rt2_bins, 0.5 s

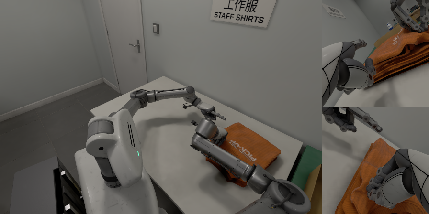R 596 67 83, 9 0 -100, 100 -1 9, 0, tips 18 44 133, 25 52 135, 7 51 135, -11 53 131. L 718 203 61, 16 -52 -84, -26 80 -54, 0, tips 27 -86 102, 29 -155 104, 6 -43 72, -11 -40 63. Base. Camera 52 -257 792, 40 67 -63, 85 -53 -2

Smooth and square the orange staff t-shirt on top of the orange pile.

0 136 128 124 128 128 128 255 130 140 120 126 121 124 128 124 126 128 128 128 128 128 128 128 128 128 255 128 128 128 128 128 128 128 128 128 128 128 128 128 128 128
